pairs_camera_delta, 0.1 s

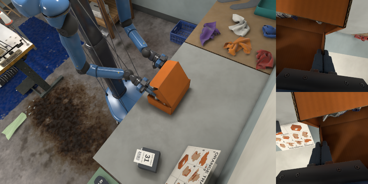R 112 11 1195, 80 58 -18, 60 -74 31, 6. L 248 -166 1271, 83 53 -17, 55 -75 36, 7. Base. Camera 2030, -15 -50 -85

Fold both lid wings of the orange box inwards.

R: position x=-4 y=+8 z=+13 rotation rx=-4.5 ry=+2.7 rz=-2.9 grip=-6 | L: position x=-1 y=+3 z=+17 rotation rx=-1.4 ry=+4.9 rz=-0.6 grip=-7 | base forward=+0 left=+0 turn_left=+0.0
